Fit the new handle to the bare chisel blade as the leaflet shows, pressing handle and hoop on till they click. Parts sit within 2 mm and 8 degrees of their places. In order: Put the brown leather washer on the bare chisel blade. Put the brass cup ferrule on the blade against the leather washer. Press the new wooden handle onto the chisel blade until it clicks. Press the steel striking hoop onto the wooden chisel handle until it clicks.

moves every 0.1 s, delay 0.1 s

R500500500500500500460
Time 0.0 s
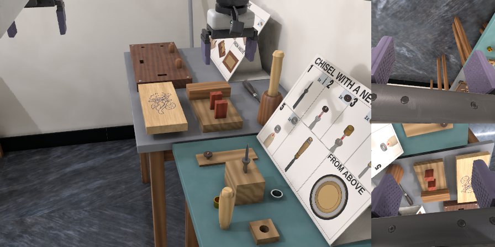C532 R523579451500600500402500480094e563515381 L418562444500600500598500520094e345529411

R499506500500498500460
R498516500500495500460
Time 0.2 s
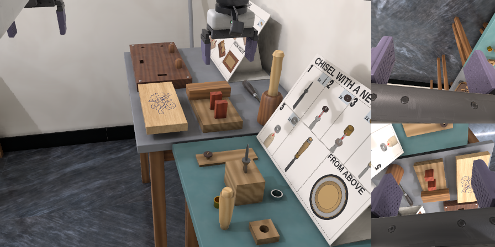C532 R523579451500600500402500480094e563515381 L418562444500600500598500520094e345529411

R495530501500491500500
R493542501500487500500
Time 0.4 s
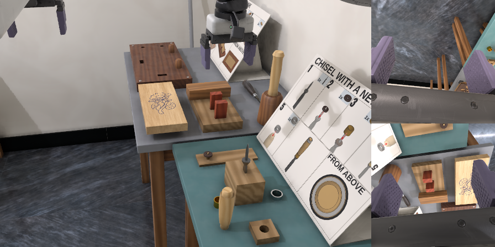C532 R523583451500600500403500475090e562517381 L418562444500600500598500520094e345529411

R492548501500484500460
R493550501500483500467
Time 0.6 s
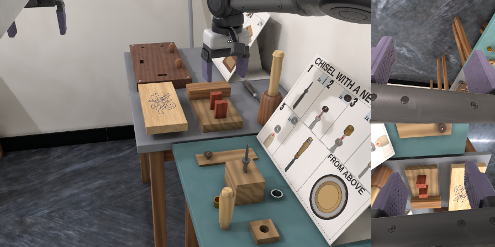C532 R521593451500600500406500465072e560522382 L418562444500600500598500520094e345529411

R493550502501484500500
R493551501501484500500
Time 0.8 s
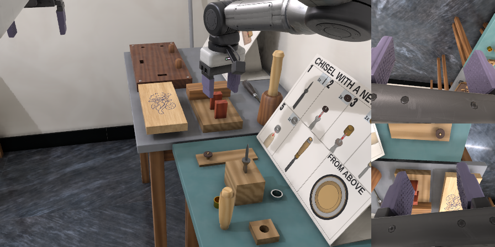C532 R520603451500600499411500454054e556528382 L418562444500600500598500520094e345529411

R492551501500484500500
R492550501500484500500
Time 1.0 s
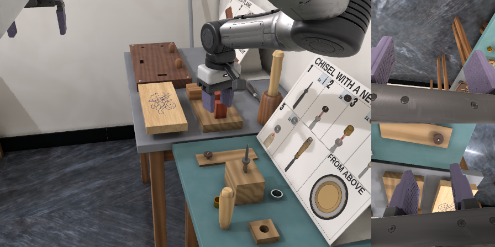C532 R518614451500600500417500444043e552534383 L418562444500600500598500520094e345529411

R492550501501484500500
R493550501501484500500
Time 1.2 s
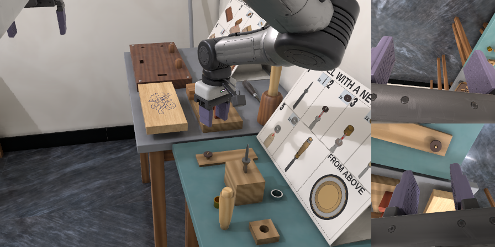C532 R517624452500600500424499435043e547540384 L418562444500600500598500520094e345529411

R494544501500486500500
R496533501500489499500
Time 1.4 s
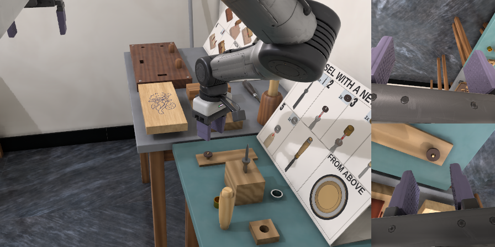C532 R515634452499600500432499427043e542545386 L418562444500600500598500520094e345529411

R499520501501494499500
R500508500
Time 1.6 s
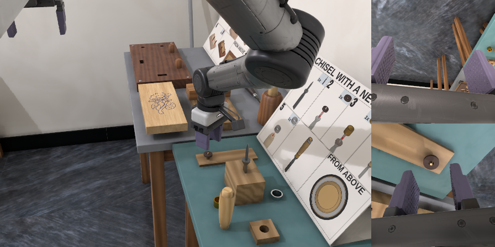C532 R514640452500600500437500422043e538549387 L418562444500600500598500520094e345529411

R500502500500499500500
hold
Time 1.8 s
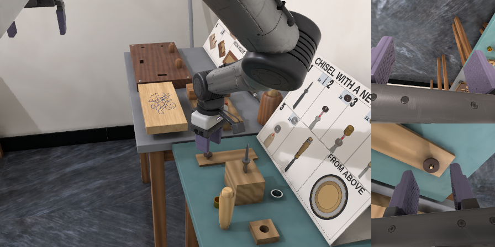C532 R514641452500600500438500422043e536550388 L418562444500600500598500520094e345529411

hold
R500501500
R500507501
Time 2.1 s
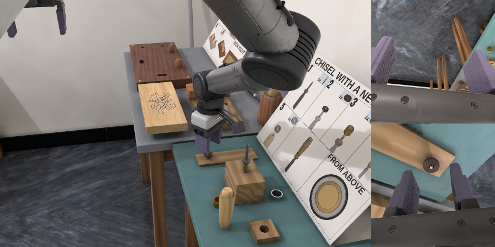C532 R514642452500600500438500421043e536550388 L418562444500600500598500520094e345529411

R500514503500501500500
R499519503
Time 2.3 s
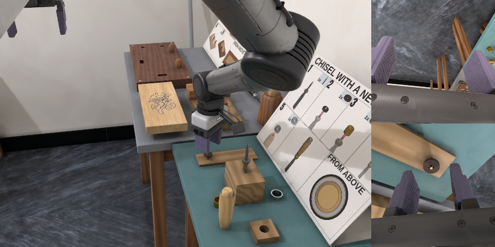C532 R514643452500600500438500421043e536551388 L418562444500600500598500520094e345529411

R499520501
R500516500
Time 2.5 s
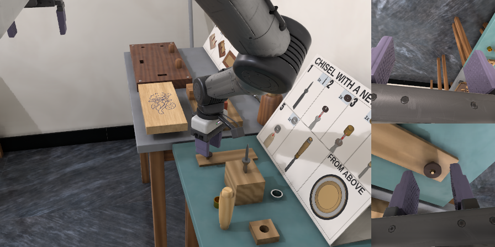C532 R514646453500600500438500422043e533552389 L418562444500600500598500520094e345529411

R501510500
hold
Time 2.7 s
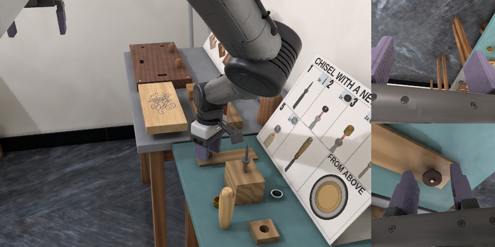C532 R514650453500600500438500422043e530554390 L418562444500600500598500520094e345529411

R500501500
hold
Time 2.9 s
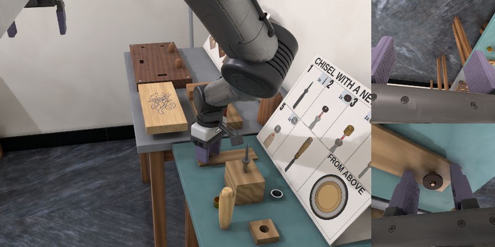C532 R514651453500600500438500422043e529555390 L418562444500600500598500520094e345529411

hold
R500500500500500500460
R500500500500500500460
R500500500500500500460
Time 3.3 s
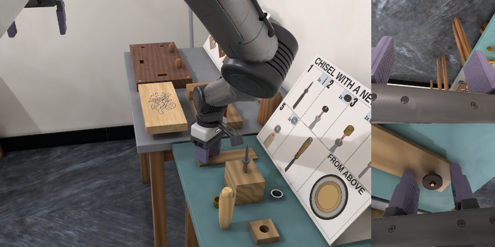C532 R514651453500600500438500422043e529555390 L418562444500600500598500520094e345529411

hold
R500500500500500500463
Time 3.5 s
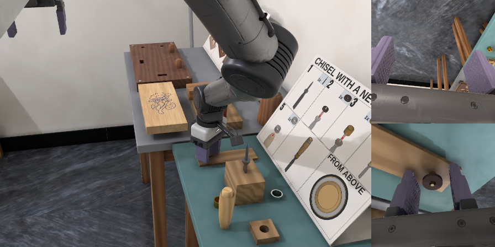C532 R514651453500600500438500422036e529555390 L418562444500600500598500520094e345529411

hold
hold
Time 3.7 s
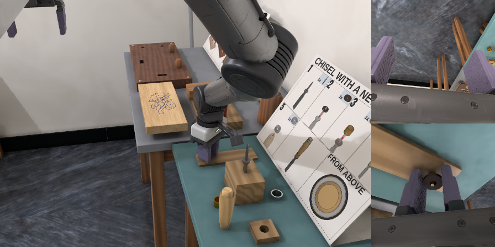C532 R514651453500600500438500422023e529555390 L418562444500600500598500520094e345529411

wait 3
R500494500
R501486499
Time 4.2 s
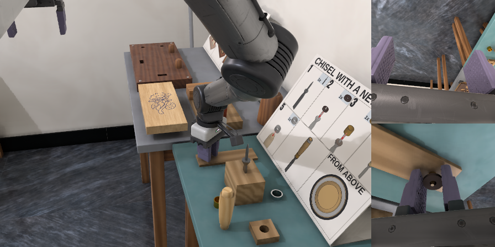C532 R514651453500600500438500422023e529555390 L418562444500600500598500520094e345529411

R503475497500499500500
R505466494
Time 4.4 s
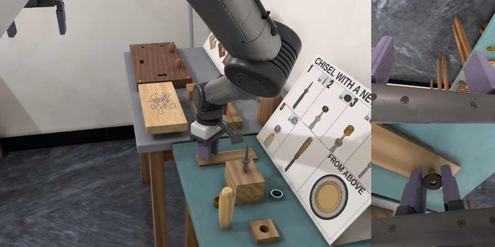C532 R514649453500600500438500422023e531554389 L418562444500600500598500520094e345529411

R508459488500498500500
R512456482
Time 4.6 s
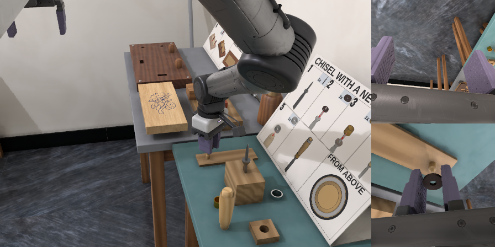C532 R515642452500600500438500421023e537550387 L418562444500600500598500520094e345529411

R516458475500497501500
R519462470499497501500
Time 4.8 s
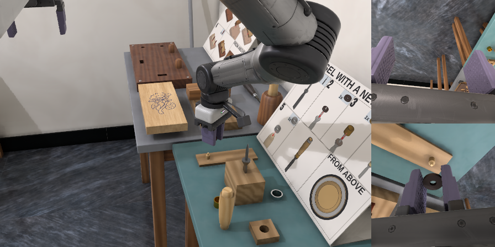C532 R517633448501600501439501421023e544544384 L418562444500600500598500520094e345529411

R522467466499497500500
R524471463499498500500
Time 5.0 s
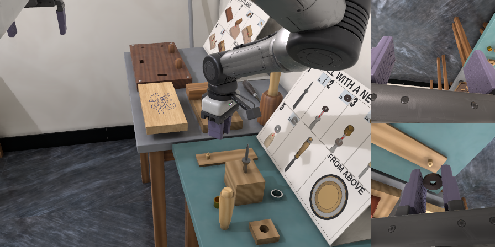C532 R521625443500600501441501419023e552536380 L418562444500600500598500520094e345529411

R525475460500498501500
R524480461500497501500
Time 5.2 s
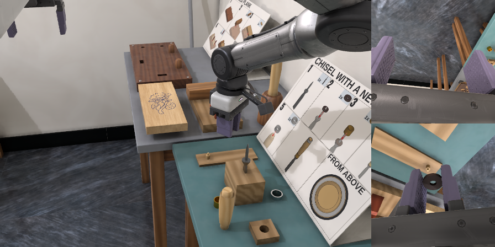C532 R526619435501600500442501418023e559527376 L418562444500600500598500520094e345529411

R520492469
R514503479
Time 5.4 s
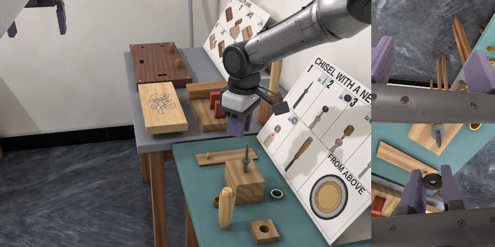C532 R531614427500600501444501417023e565516373 L418562444500600500598500520094e345529411

R506506489
hold
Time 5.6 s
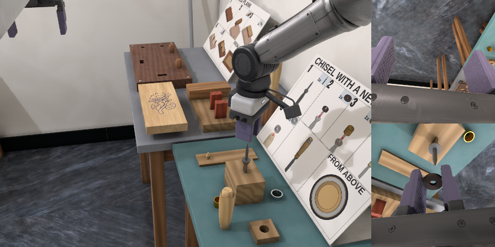C532 R535615423500600500444500417023e566512372 L418562444500600500598500520094e345529411

hold
hold
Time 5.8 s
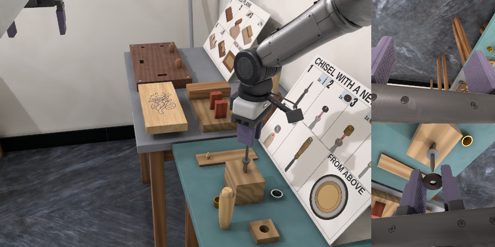C532 R535615421500600500444500417023e566512372 L418562444500600500598500520094e345529411

R500507500
R500513501
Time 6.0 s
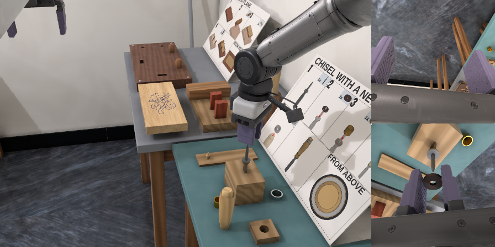C532 R535615421500600500444500417023e566512372 L418562444500600500598500520094e345529411

R500515500
R500512500
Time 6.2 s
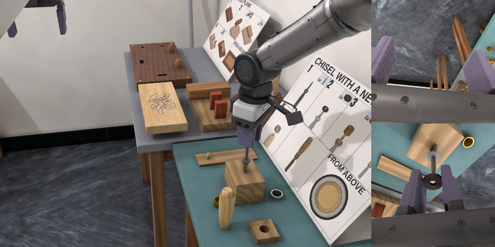C532 R535618422500600500444500417023e566514372 L418562444500600500598500520094e345529411

R500511500
R499511500
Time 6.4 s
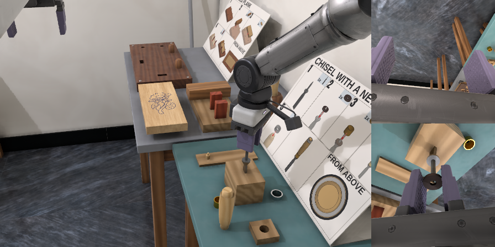C532 R535620422500600500444500417023e565517371 L418562444500600500598500520094e345529411

R500514500
R500516500
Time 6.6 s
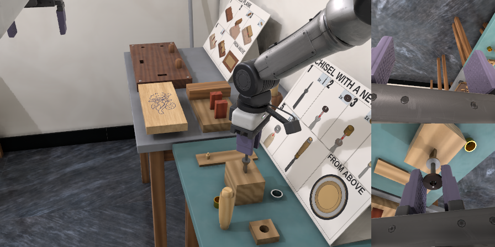C532 R535623422500600500444500417023e564519371 L418562444500600500598500520094e345529411

R500517500
R500516500
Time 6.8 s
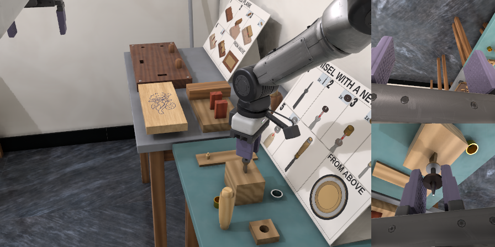C532 R535626422500600500444500417023e563522370 L418562444500600500598500520094e345529411

R500512500
R500508500
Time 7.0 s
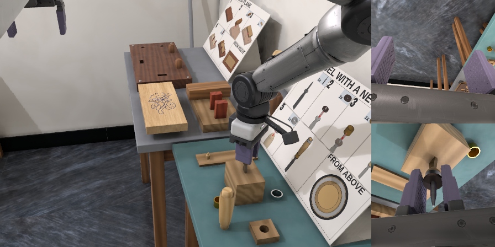C532 R535629422500600500444500417023e561525370 L418562444500600500598500520094e345529411

hold
hold
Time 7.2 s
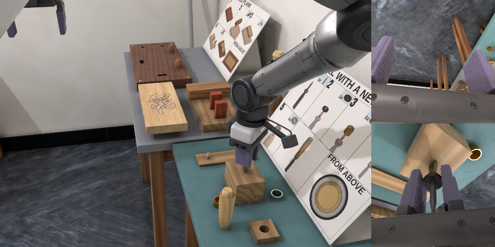C532 R535631422500600500444500417023e561527370 L418562444500600500598500520094e345529411

hold
R500501500500499500517
hold
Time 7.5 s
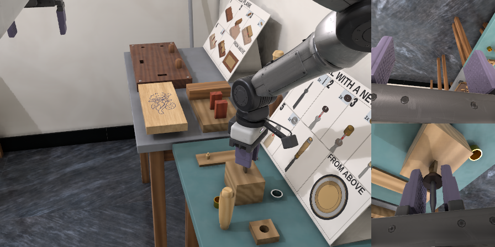C532 R535631422500600500444500417023e561527370 L418562444500600500598500520094e345529411

hold
hold
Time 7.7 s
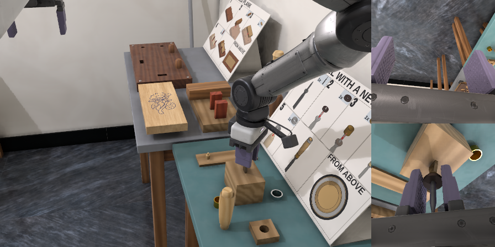C532 R535631422500600500445500416023e561527370 L418562444500600500598500520094e345529411

hold
hold
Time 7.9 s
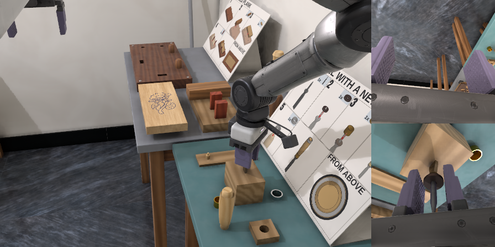C532 R535631422500600500445500416032e561527370 L418562444500600500598500520094e345529411

hold
hold
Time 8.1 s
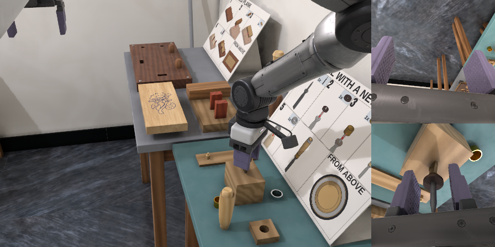C532 R535631422500600500445500416040e561527370 L418562444500600500598500520094e345529411

R499489499500500500503
R498476499
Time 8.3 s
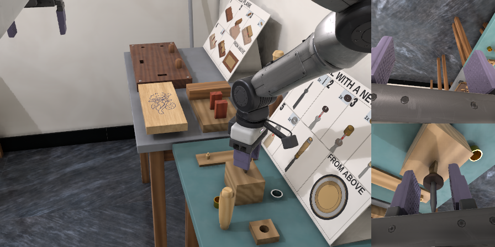C532 R535631422500600500445500416040e561527370 L418562444500600500598500520094e345529411

R493462496500498500500
R485458491500497500500
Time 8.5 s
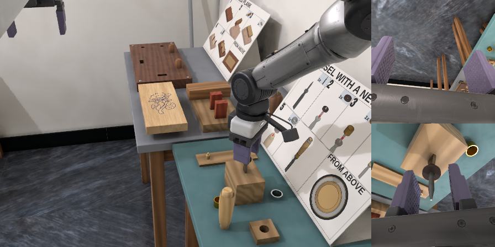C532 R534625421500600500445500416041e562523370 L418562444500600500598500520094e345529411

R472473483500497500500
R463497478499497500500
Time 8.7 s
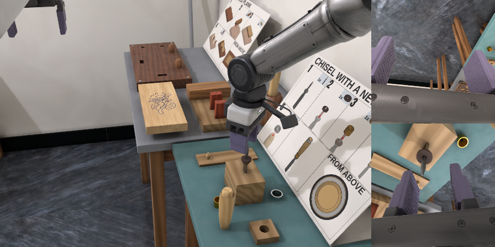C532 R531616419500600501447501415043e565515371 L418562444500600500598500520094e345529411

R464524478
R473541484500498500500
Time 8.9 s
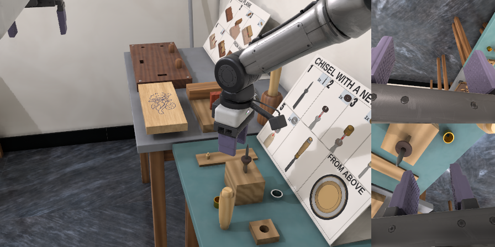C532 R523617414500600500449500414043e565515370 L418562444500600500598500520094e345529411

R485551491500497500500
R491553495
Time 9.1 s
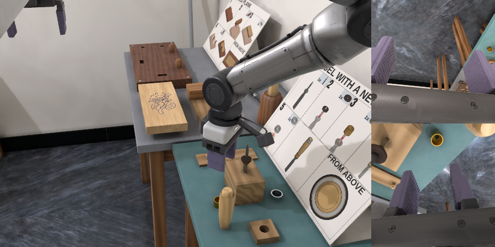C532 R518627411500600500450500413043e562524368 L418562444500600500598500520094e345529411

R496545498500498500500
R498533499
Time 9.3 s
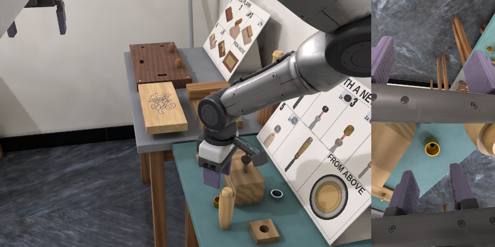C532 R517638411500600499452500412043e557534366 L418562444500600500598500520094e345529411

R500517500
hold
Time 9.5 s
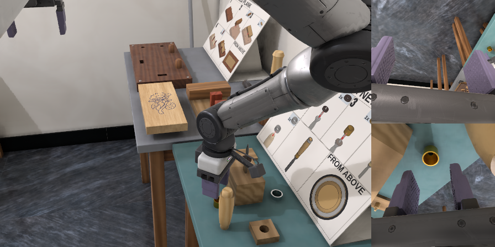C532 R517644410500600500453500412043e554539366 L418562444500600500598500520094e345529411

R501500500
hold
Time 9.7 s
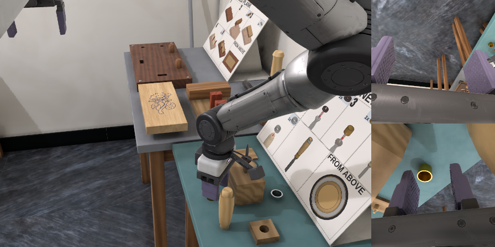C532 R516644411500600500453500412043e553540366 L418562444500600500598500520094e345529411

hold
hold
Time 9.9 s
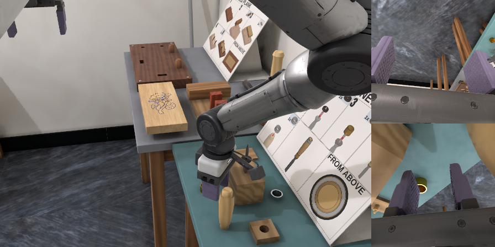C532 R517644410500600500453500412043e553540366 L418562444500600500598500520094e345529411

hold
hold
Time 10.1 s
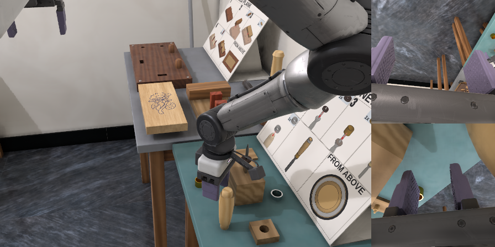C532 R517644410500600500453500412043e553540366 L418562444500600500598500520094e345529411

hold
R497499505500498500500
R495498512500495500500
